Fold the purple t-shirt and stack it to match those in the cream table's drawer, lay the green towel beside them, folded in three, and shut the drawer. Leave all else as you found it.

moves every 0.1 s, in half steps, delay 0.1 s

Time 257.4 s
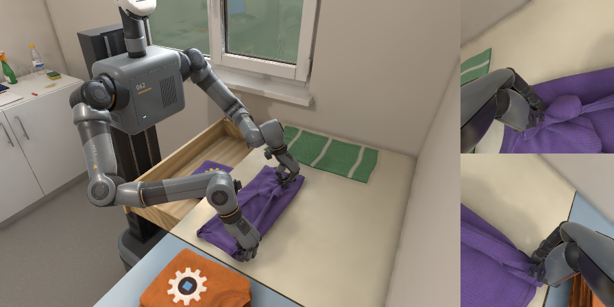C534 R508684398484598511581520445000t516537623i524553625m506555624r487554622e407647421 L546683471476597503404475514000t514460622i524446625m506444624r487445622e504651556

Rt501482501i502520498m500516500r499508499 Lt502521501i502481499m500485500r499489499
Rt500491500i501510499m500509500r499506499 L497500501t500511501i501491500m500494499r499494499
Ri500503500 Lt500503500i500498500m500497500
Rt500501501i500499501m500500501 Lt500499500r500499500
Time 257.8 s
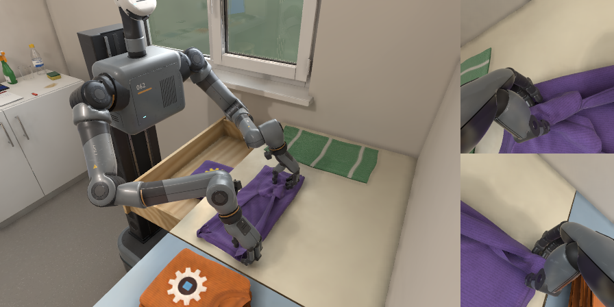C534 R508685398484598511581520445033t517522623i526572624m506571624r486568621e407647421 L546684471476597503404475514035t517479624i526427624m506429625r485429621e504651556

R499500502 Lt500498500m500501500
R496498502t500501500i500499500 L496498500i500501500
R495498504m500499500 L494498501
R495498504 L494498501
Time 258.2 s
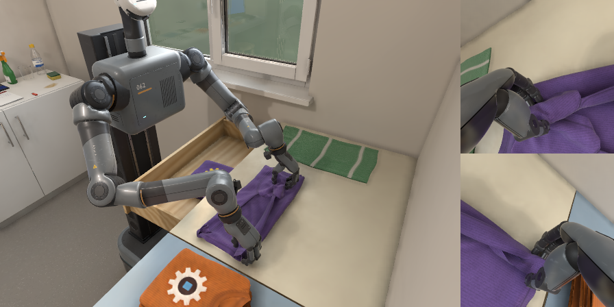C534 R507684398484598511581519445032t517523624i526571625m506571625r485571621e407647421 L545683471476597503404475514032t517477624i526429625m506429625r485429621e504651556

R495500504 L494498501
R493500503 L493498500
R493498503 L493498500e505498503
R495498504 L494498501
